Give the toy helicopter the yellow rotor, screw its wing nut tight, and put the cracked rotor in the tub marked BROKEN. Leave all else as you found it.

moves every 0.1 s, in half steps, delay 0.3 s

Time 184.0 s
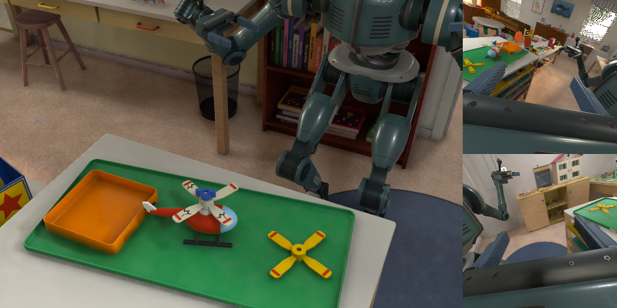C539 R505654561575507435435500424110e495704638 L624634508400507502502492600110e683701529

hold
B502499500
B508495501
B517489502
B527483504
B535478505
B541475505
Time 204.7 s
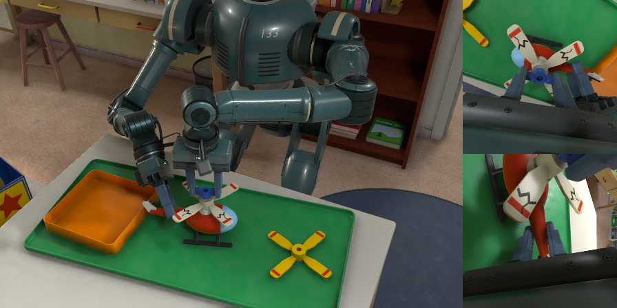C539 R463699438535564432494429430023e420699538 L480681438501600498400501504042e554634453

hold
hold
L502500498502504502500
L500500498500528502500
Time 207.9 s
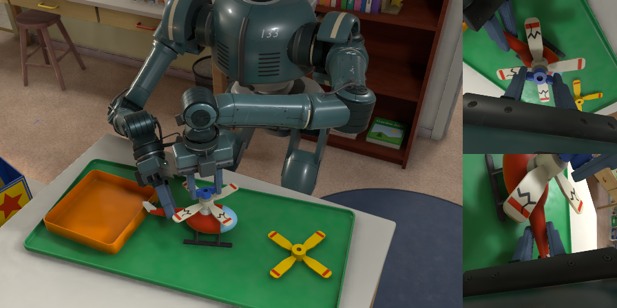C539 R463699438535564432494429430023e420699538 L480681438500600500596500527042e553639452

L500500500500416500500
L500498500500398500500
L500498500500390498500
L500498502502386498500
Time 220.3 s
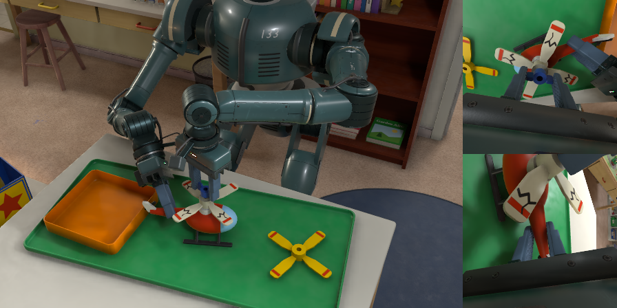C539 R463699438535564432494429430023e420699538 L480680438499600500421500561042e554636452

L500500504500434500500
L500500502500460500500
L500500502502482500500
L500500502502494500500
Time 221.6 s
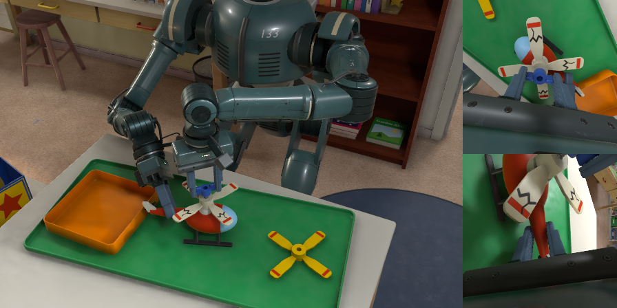C539 R463699438535564432494429430023e420699538 L480679438500600500404500471042e554633453

R500500500500500500523 L498480500498500500500
L500458498496500502500
L508440490486500508500
R500498502 L521440477478500513500
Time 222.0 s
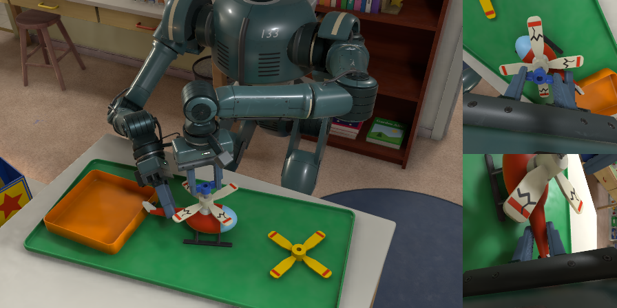C539 R463699438535564432494429430023e420699538 L480678438500600500404500471042e554633453

R494486514 L547462459474500517500
R485472528 L570488440472500517500
R483462530504506494500 L584502432472500517500
R485458526506514488500 L586504430472500517500
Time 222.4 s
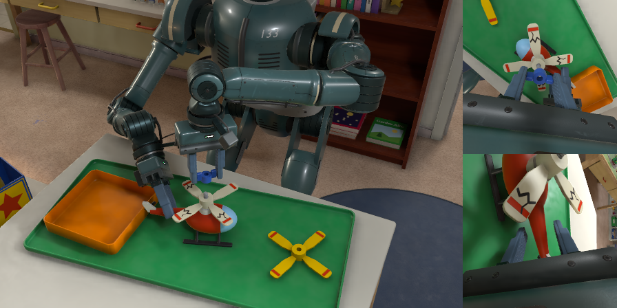C539 R463699438535564432494429430046e420699538 L482667436495599491405492471042e558628454

R491458518507522482500 L584502432472500517500e607518521
R492460512509526480500 L586502432470500517500
R496462510509526478500 L584500434470500517500
R496462508509526478500 L586500432470498517500
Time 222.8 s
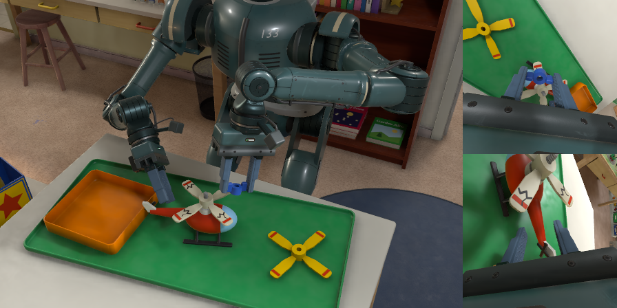C539 R460692444535564432488431429046e416698540 L498666422482594471407474475042e580631454

R498464506511526478500 L580500436472498517500
R502468504511526478506e519498477 L574500442474500515500
R510474502509526478500 L559500454480500513500
R514478500509528478500 L541498469486500508500
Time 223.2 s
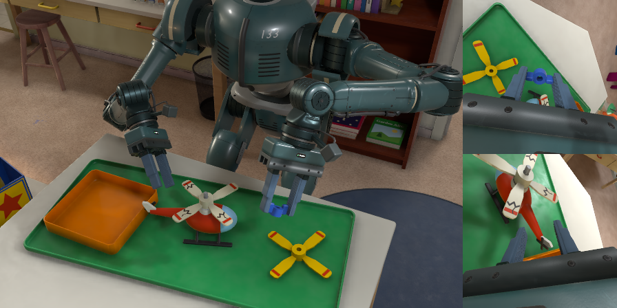C539 R458683446531564430463440429046e417697538 L516666407470583452411458482042e602636461

R518482495509528478500 L520498483
R524486493509526478500
R530492491511526478500
R534496489511528478500
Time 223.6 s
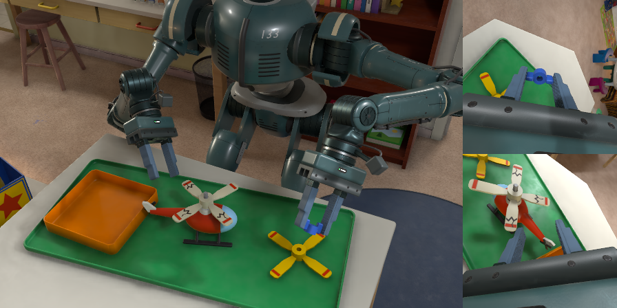C539 R460677447528564429440453435052e421696533 L529666397463571441416447489042e613642468

R538498487509528478500e531496477
R538500487509526478500e519490479 L500500500
R538500487509526478500e511484480
R538500489509526478500e511482480
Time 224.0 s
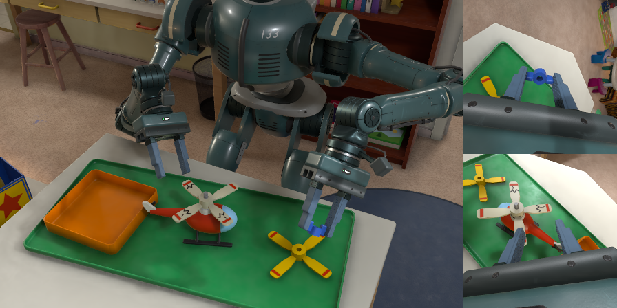C539 R466675445524565428422469446052e428696527 L530666396463571440416447490042e614642468

R538498489509526480500e509480480
R534498489509524482500e507480480
R526500491508518484500e506484484
R518500493504512488500e504490492
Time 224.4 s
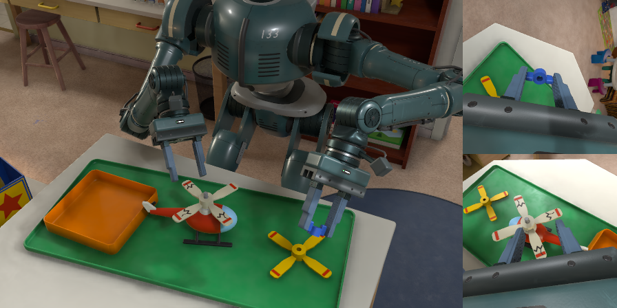C539 R474675442521567428409487461052e432693523 L530666396463571440416447490042e613642468

hold
R504500500
hold
R500500500
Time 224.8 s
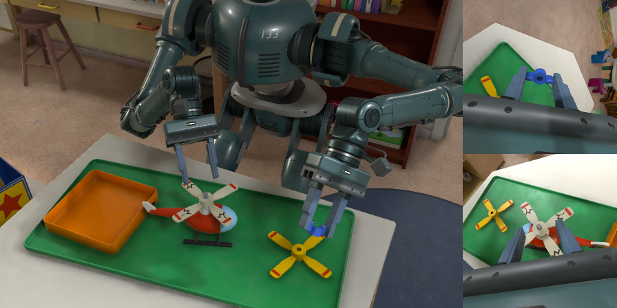C539 R480675440519568429403499474052e433690519 L530666396463571440416447490042e613642468

R500502498502500500494
R504512488502498500500
R507524480
R507532480500496500500
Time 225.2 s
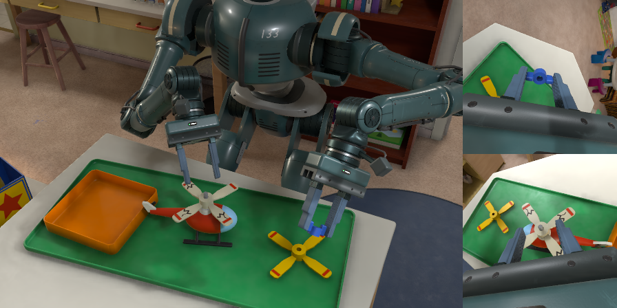C539 R480675440519568429403500474052e433690519 L530666396463571440416447490042e614642468

R506530484
R504530490
R502526496
hold
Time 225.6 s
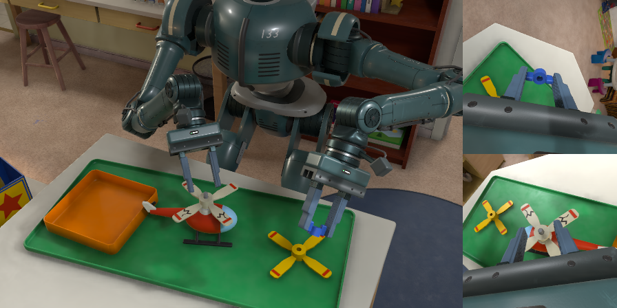C539 R481679437520569430404500473046e434691520 L530666396463571440416447490042e614642468

R500504500
R500500500
R500500500500500500478
hold
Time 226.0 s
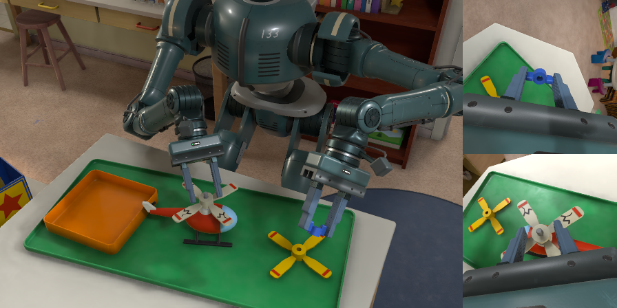C539 R482684436520569430404500472046e434693521 L530666396463571440416447490042e614642468

hold
hold
hold
hold
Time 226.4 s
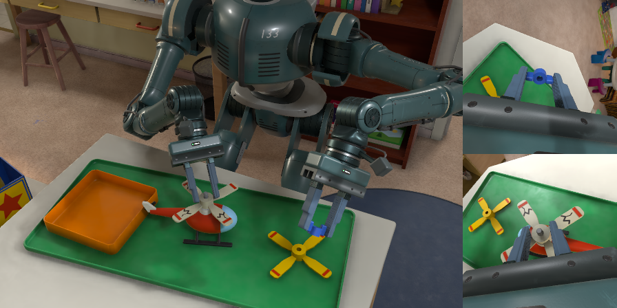C539 R482684436520568430404500472028e434693521 L530666396463571440416447490042e614642468

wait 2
R500480500
R500458500
R500444500
R496446502
R476452507498504500500e476466491
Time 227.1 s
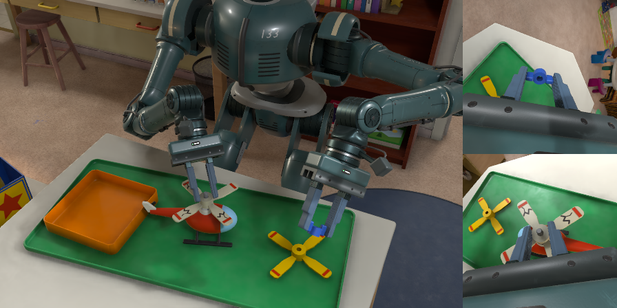C539 R482683436520568430404500472027e434692521 L530666396463571440416447490042e614642468

R454466511498508500500e458472503
R426486518500512500500
R405502521500516500500
R395508523500516500500
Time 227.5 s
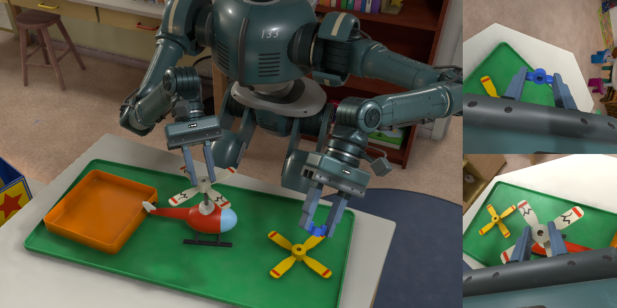C539 R480672436519568429404500473027e432685517 L530666396463571440416447490042e614642468

R393510525500518500500
R393508527500518500500e455514547
R393510527502518500500
R393508525502518500500
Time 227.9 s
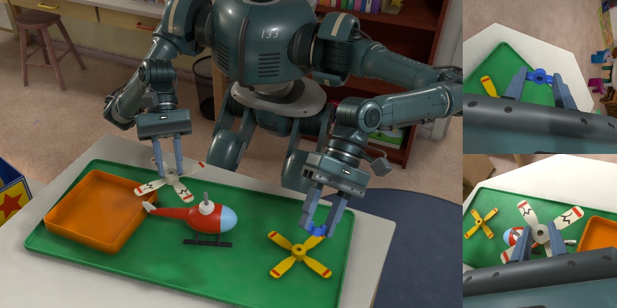C539 R461671440512568428401500483027e421685524 L530666396463571440416447490042e614642468

R393512525500518500500
R401528523500520500500
R415548520500522500500
R444570512500520502500e497538548
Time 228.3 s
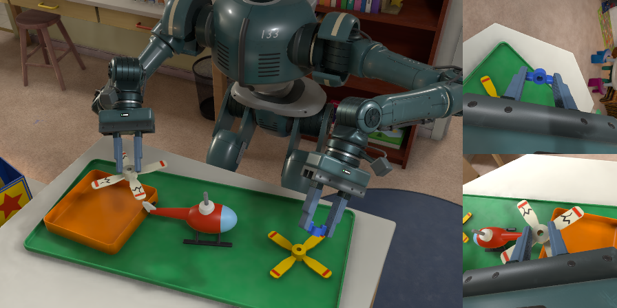C539 R438673446503568427400500497027e411687534 L530666396463571440416447490042e614642468

R474582505500516502500
R492572500500512500500
R498550500500510500500
R500526500
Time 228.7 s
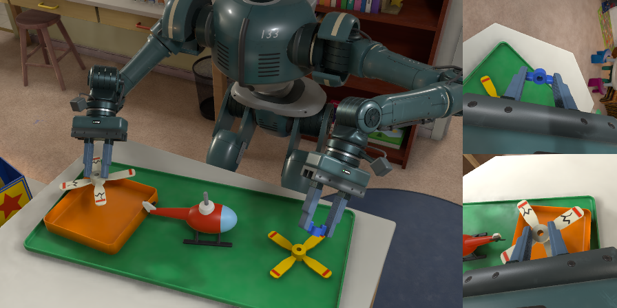C539 R420682450492568427401500511027e407692546 L530666396463571440416447490042e614642468

hold
hold
hold
R500516500
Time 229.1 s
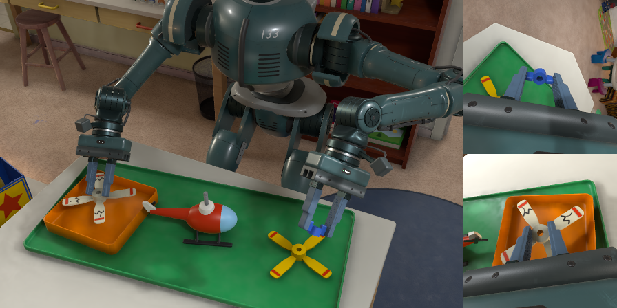C539 R419694451487568428402500518027e409698550 L530666396463571440416447490042e613642468

R500532500
R500538500
R500536500
R500528500
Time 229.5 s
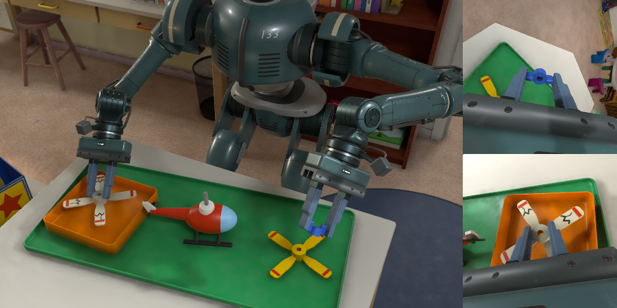C539 R419696451487568428402500518027e409698551 L530666396463571440416447490042e613642468

R500520502
R500514502
R500514500500500500523
hold
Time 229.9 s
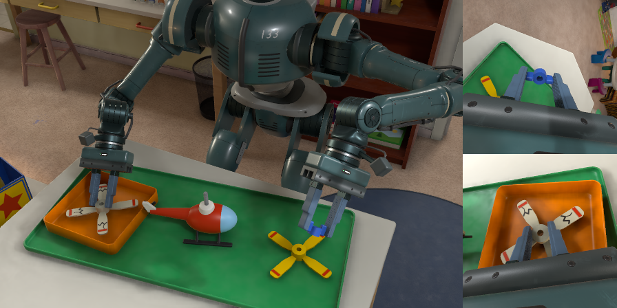C539 R419703451487568428402500518027e410701554 L530666396463571440416447490042e613642468

hold
hold
hold
hold
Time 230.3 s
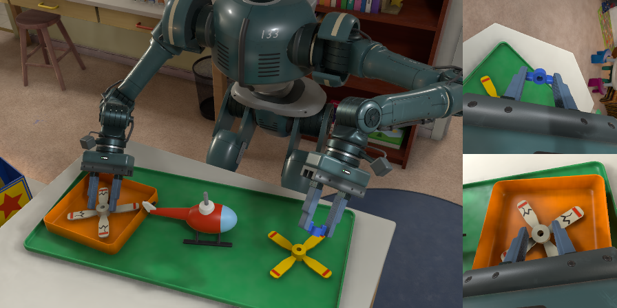C539 R419705451487568428402500518045e410702555 L530666396463571440416447490042e613642468

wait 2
R500478500500500500503
R502454500
R514428496498496500500
R528416493498492500500
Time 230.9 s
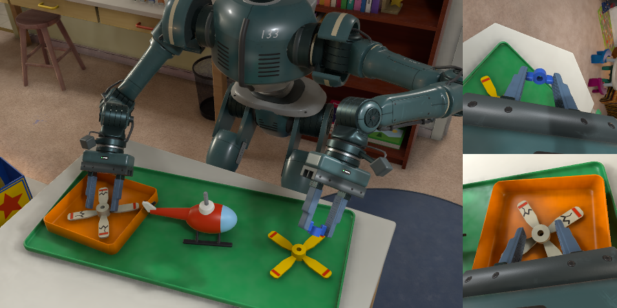C539 R419705451487568428402500518050e410702555 L530666396463571440416447490042e613642468

R540404491498490500500
R548404489500488500500
R560412484500486500500e518462431
R573424480498486500500
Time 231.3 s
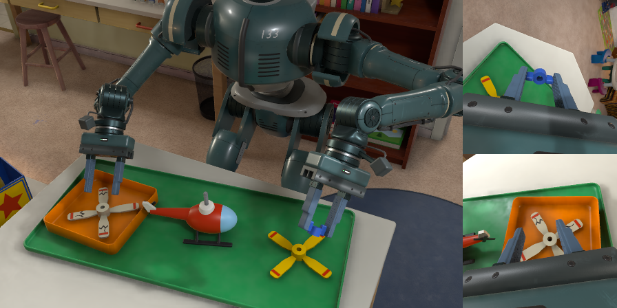C539 R423689450489568427401500515053e409697549 L530666396463571440416447490042e613642468

R587446478498486498500e522462441 L500500500500500502500
R597468475498486500500e519460449
R605486473498488500500
R607496471498488500500
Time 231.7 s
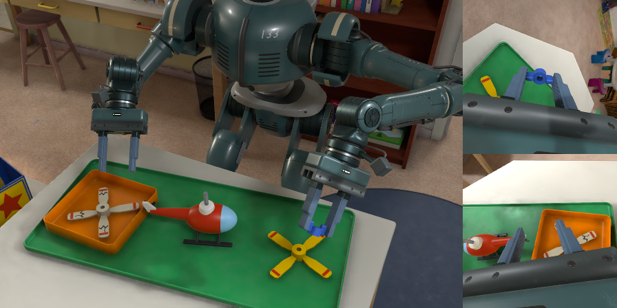C539 R437671446496567426400500505053e412688535 L530666396463571440416447490042e613642468

R605500471498488498500
R607498473498488498500e543480459 L500500500
R605498473498488500500e537470461
R605500473498488500500
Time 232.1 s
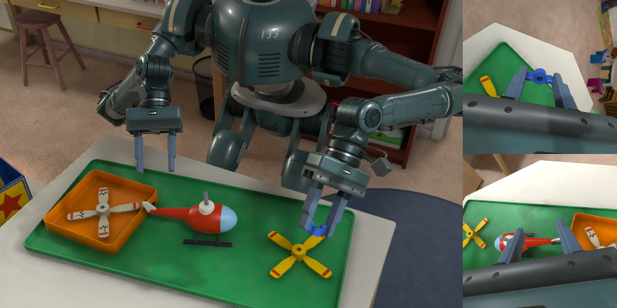C539 R459669440503566425400500496053e419683524 L530666396462571440416446490042e614642468

R607500473498488500500
R607500475498488500500
R605504475498486500500e557476468
R605514473498486498500e547470473
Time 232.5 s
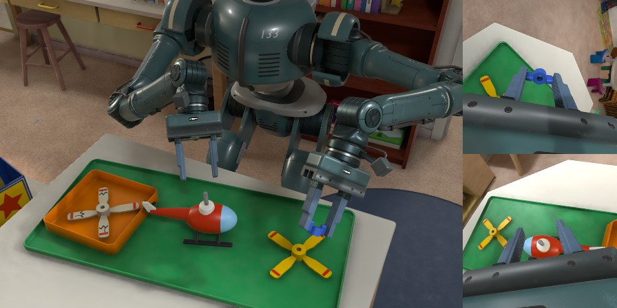C539 R482669434510565425401500487053e428678515 L530666396462571440416446490042e614642468

R599530475498486498500e533464477
R593546477498486498500e529466481
R581566480498486500500e530488489
R570580482498486500500e524500495
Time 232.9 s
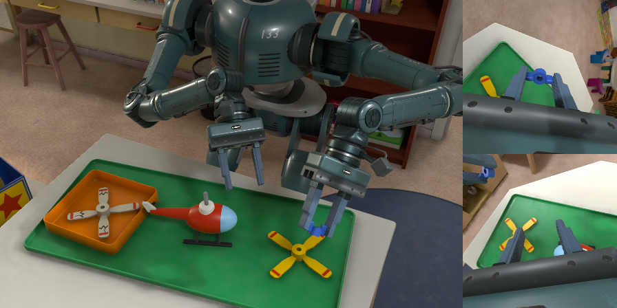C539 R504671428517564425402500478053e440672508 L530666396462571440416446490042e614642468

R558584486498488498500e524514499
R548578489498490498500
R536564491500492500500
R526546493500494500500
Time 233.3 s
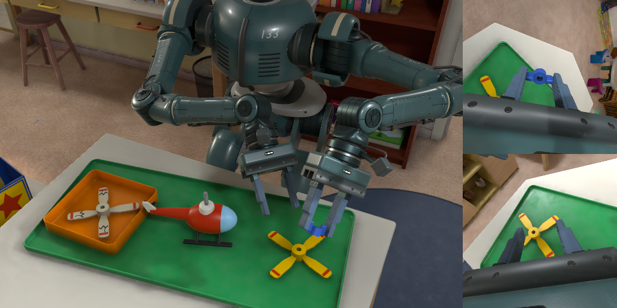C539 R521685424524563426405499469053e447669505 L530666396462571440416446490042e614642468

R514522498
hold
hold
R504512488500498500493e502490496
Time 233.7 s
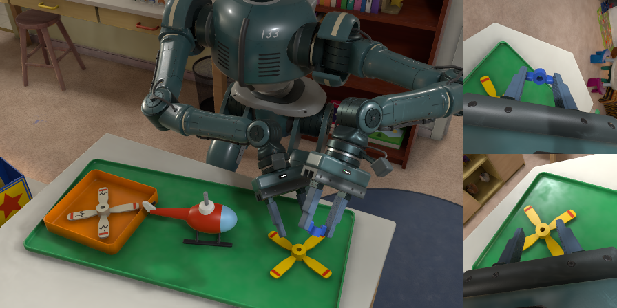C539 R528697422528563428407500464053e452673506 L530666396462571440416446490042e614642468

R505526478e508484494
R505530476e514490496
R506528484
R502528492
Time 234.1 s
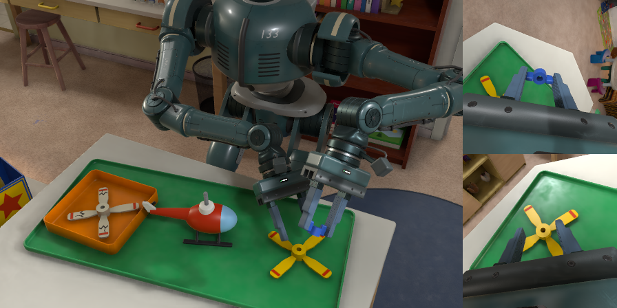C539 R529699421529563428407500463047e453673505 L530666396462571440416446490042e614642468

R500526496
hold
R500504500
hold
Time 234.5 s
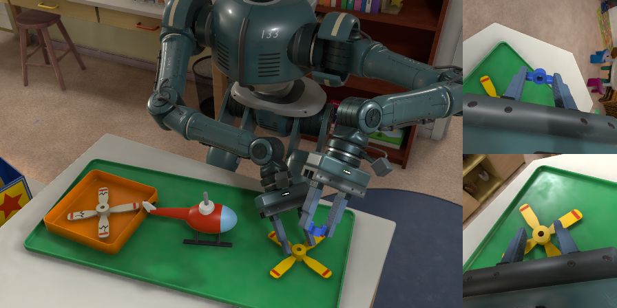C539 R529705418529563428407500463046e456673505 L530666396462571440416446490042e614642468

R500500502500500500478
hold
R500500500
hold
hold
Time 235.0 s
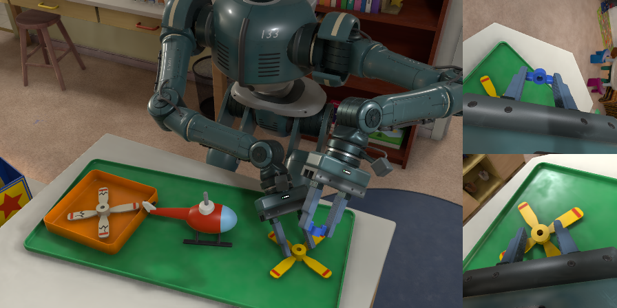C539 R530706418529563428407500463046e456674505 L530666396462571440416446490042e614642468

hold
hold
hold
hold
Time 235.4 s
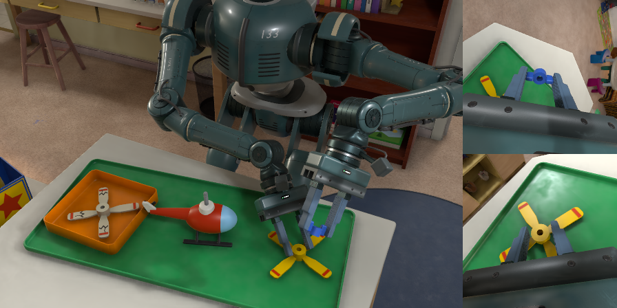C539 R530706418529563428407500463033e456674505 L530666396462571440416446490042e614642468

hold
R500480500
R500460500
R498446502
R496440502
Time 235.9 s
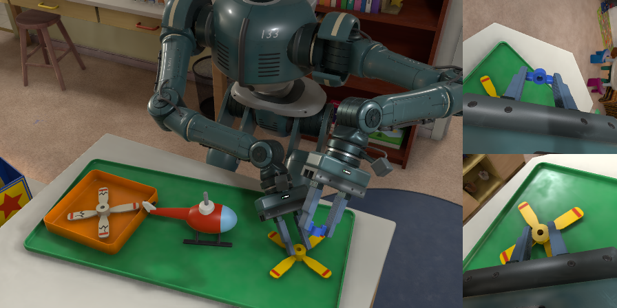C539 R530706418529563428407500463027e456674505 L530666396462571440416446490042e614642468

R490424504500502500500
R484408508500504500500
R478402513500504500500
R468406517500504500500
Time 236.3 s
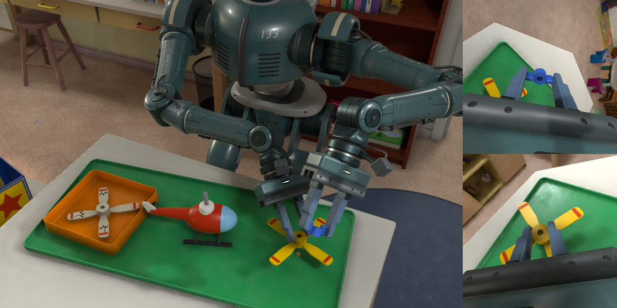C539 R529694418528563428407500463027e455669504 L530666396462571440416446490042e614642468

R447426530500506500500
R425452540500506500500
R411482547500504500500
R407502551500504500500
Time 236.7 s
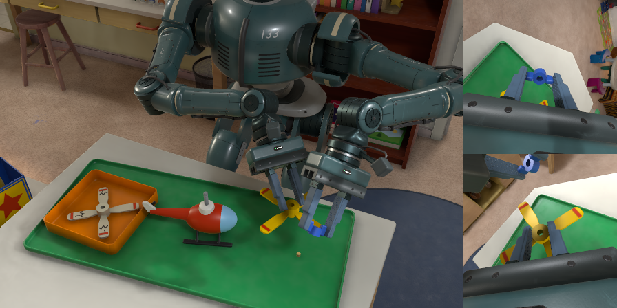C539 R523674421526563427406500466027e450659503 L530666396462571440416446490042e614642468

R407514551500504500500
R405516551502506500500
R411516549
R419516546500504500500
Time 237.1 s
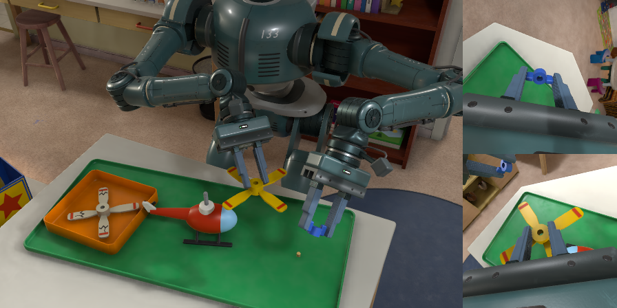C539 R505671432524562426405500470027e433659507 L530666396462571440416446490042e614642468

R437514534
R455510523
R476506513502502500500
hold
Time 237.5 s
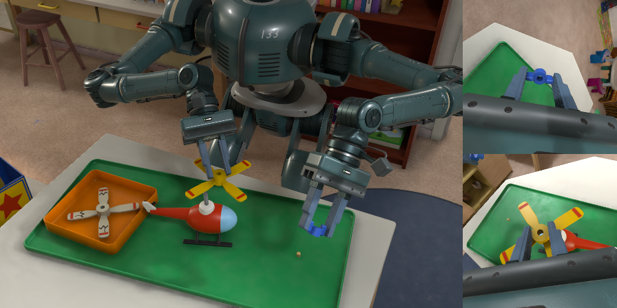C539 R487673442521562425404500472027e416664518 L530666396462571440416446490042e614642468

hold
hold
R500500498
R500500494
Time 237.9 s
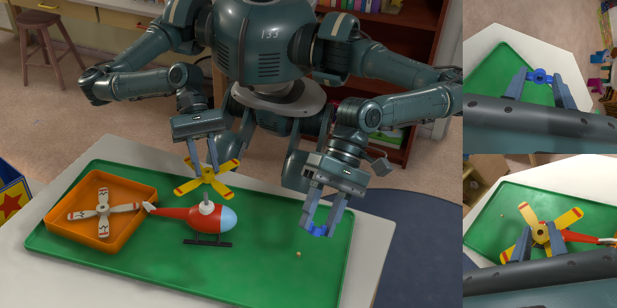C539 R482674444521563425404500473027e411665523 L530666396462571440416446490042e614642468

R500500490
R498500488
R498500490
R498500490
R498500488
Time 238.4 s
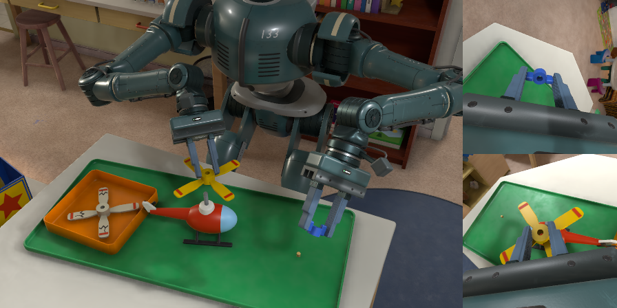C539 R482674443521563425404500473027e411665522 L530666396462571440416446490042e614642468

R500500488
R500500490
R500500488
R498500488
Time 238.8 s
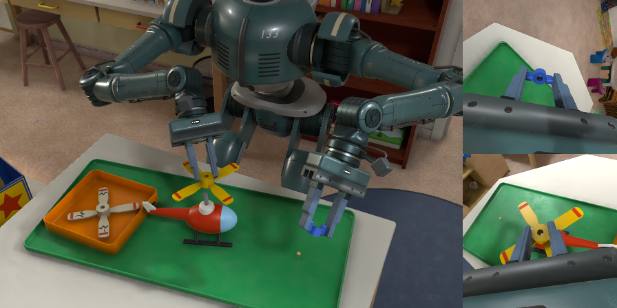C539 R482675440521563425404500473027e412665521 L530666396462571440416446490042e614642468

R498500490
R498502490
R498504490
R500506492
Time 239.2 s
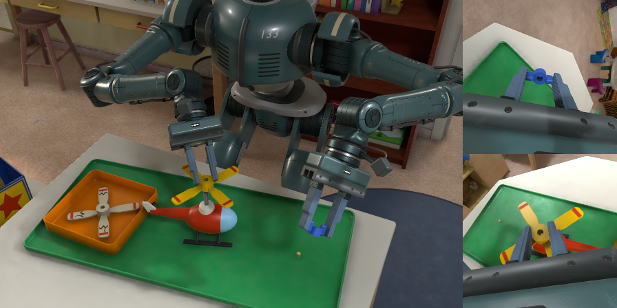C539 R482675438521563425404500473027e413665521 L530666396462571440416446490042e614642468

R500508496
R500510498
R498512500
R498512500
